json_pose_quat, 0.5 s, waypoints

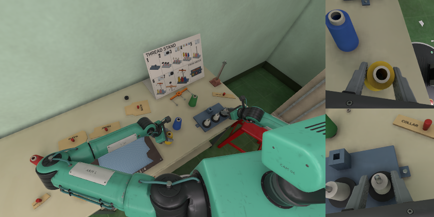R 537 -242 51, 62 27 -73, 39 -92 0, 38. L 403 159 74, 3 -62 -78, -100 -6 1, 42. Base. Camera 51 298 913, 54 -13 -83, -16 -99 5
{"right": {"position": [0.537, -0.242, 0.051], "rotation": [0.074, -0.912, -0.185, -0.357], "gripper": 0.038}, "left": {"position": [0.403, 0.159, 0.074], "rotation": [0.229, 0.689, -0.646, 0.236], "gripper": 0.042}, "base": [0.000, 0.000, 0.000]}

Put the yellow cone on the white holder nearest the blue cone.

{"right": {"position": [0.557, -0.245, 0.116], "rotation": [0.069, -0.913, -0.173, -0.362]}, "left": {"position": [0.420, 0.100, 0.159], "rotation": [0.207, 0.733, -0.596, 0.254], "gripper": 0.036}}
